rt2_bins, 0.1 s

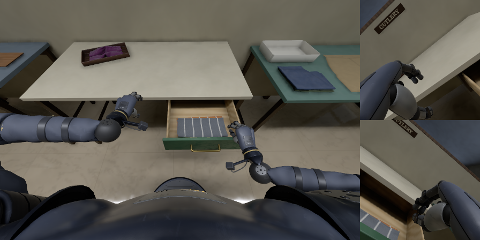R 396 -254 881, 71 6 -70, 70 7 71, 5, tips 15 37 124, 24 56 126, 6 57 125, -10 40 66, -21 39 60. L 474 198 957, 51 -3 -86, -86 5 -51, 60, tips 15 -9 125, 23 -84 126, 6 -84 126, -10 -40 66, -22 -39 60. Base. Head 0 57. Camera 109 0 1404, 55 0 -84, 0 -100 0

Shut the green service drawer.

0 128 128 128 128 128 128 242 128 128 128 128 128 128 128 128 128 128 128 128 128 128 128 128 128 128 128 128 128 96 128 128 128 128 128 128 128 128 128 128 128 128 128 128 128 129 128 128 128 128
